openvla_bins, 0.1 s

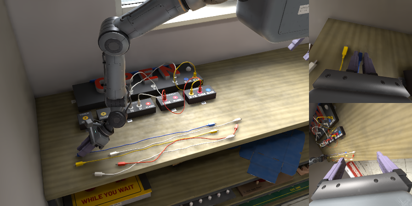R 638 -223 1343, -52 70 49, 84 34 42, 94. L -292 193 1228, -72 66 21, -33 -59 74, 18. Base. Camera 897, 0 -79 -62

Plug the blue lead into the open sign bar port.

128 128 128 128 128 128 255 128 129 128 128 128 128 48 128 128 128
